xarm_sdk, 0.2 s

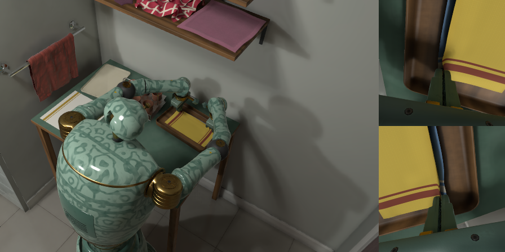R 687 -114 31, 13 0 -99, 99 -2 13, 2. L 692 120 30, 14 12 -98, -99 3 -14, 2. Base. Camera -458 -636 1455, 57 34 -75, 58 -81 8
right.set_servo_cartesian([686.8, -113.7, 31.3, 172.3, -0.2, 88.8])
right.set_gripper_position(13)
left.set_servo_cartesian([691.7, 120.3, 29.6, -171.9, 7.0, -90.5])
left.set_gripper_position(13)
base.move(0.0, 0.0, 0.0)

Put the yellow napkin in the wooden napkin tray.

right.set_servo_cartesian([686.9, -113.7, 31.4, 172.3, -0.3, 88.8])
right.set_gripper_position(1)
left.set_servo_cartesian([692.4, 120.1, 30.6, -171.9, 7.0, -90.5])
left.set_gripper_position(0)
base.move(0.2, -0.2, 0.0)
